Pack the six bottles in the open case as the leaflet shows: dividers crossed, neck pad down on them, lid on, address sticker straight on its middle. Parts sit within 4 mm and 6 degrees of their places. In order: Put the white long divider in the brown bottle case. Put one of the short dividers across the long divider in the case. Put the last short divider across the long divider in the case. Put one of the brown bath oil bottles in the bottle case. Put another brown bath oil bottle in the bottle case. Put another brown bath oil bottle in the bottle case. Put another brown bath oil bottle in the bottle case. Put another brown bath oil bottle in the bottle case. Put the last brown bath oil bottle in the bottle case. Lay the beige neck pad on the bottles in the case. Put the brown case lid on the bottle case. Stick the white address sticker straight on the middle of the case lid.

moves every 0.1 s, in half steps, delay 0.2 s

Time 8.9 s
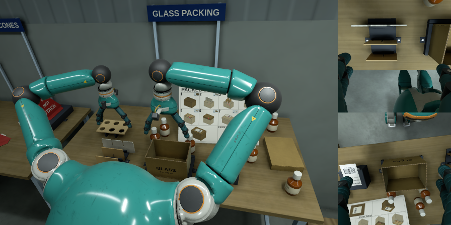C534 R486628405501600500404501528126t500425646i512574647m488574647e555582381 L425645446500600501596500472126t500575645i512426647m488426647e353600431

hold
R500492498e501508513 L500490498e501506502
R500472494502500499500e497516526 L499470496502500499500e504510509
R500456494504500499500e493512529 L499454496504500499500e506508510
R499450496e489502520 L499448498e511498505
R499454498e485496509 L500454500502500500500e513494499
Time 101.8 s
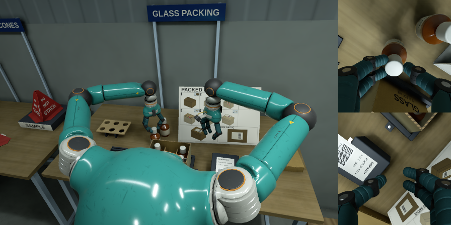C534 R532662439501600503449498586025t500479646i512521647m488520647e589606389 L465678476500600500592500539021t500520645i512482647m488482647e395616449

L502474499i500512496
L505448495502502500500
L516422487502506500500
L527406476500512500500t500483493i500514495m500514495
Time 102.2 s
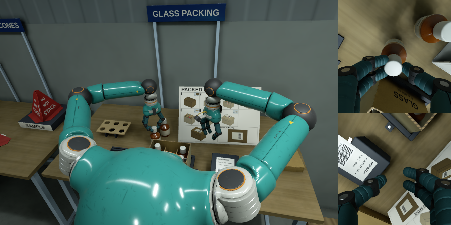C534 R532662439501600503449498586025t500479646i512521647m488520647e589606389 L466673475500600500592500538019t500518645i512482646m488482646e395613449

L536400464498524500500t500481492i500516494m500516494
L543402451498536501500t500479490i500517493m500518493e535450499
L550412434500544502500t500478490i500518493
L551430420500548500500m500518493
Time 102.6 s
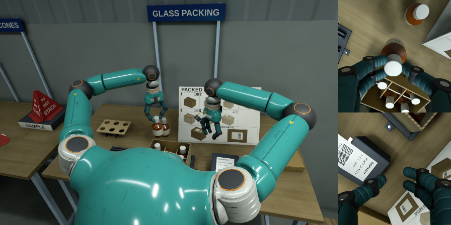C534 R532662439501600503449498586025t500479646i512521647m488520647e589606389 L473652467500600500598500521018t500518645i512483646m488483646e401603449

L545458412500546500500
L537482412500538500500
L528500422498528500500
L521510441498518500500
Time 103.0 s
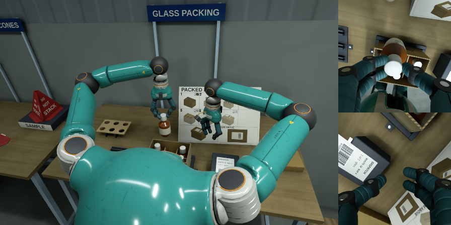C534 R532663439501600503449498586025t500479646i512521647m488520647e589606389 L482642451500600501600500490018t500518645i512483646m488483646e407598449

L513516464498510500500
L506516483
L501510496
hold
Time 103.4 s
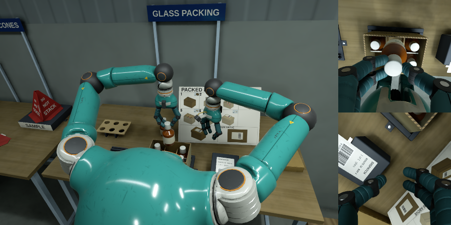C534 R532662439501600503449498586025t500479646i512521647m488520647e589606389 L486645439500600500598500478018t500518645i512483646m488483646e412599450

hold
hold
L502518500498500501500
L504540501497500503500
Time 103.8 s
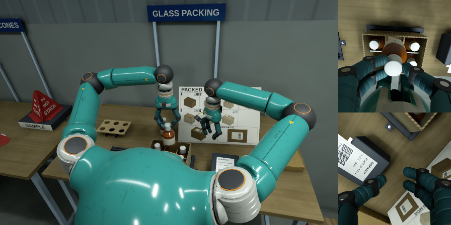C534 R532662439501600503449498586025t500479646i512521647m488520647e589606389 L486645440500600500598500478018t500518645i512483646m488483646e412599450

L502552500
L500554498
L500550498
L500548500e499518504
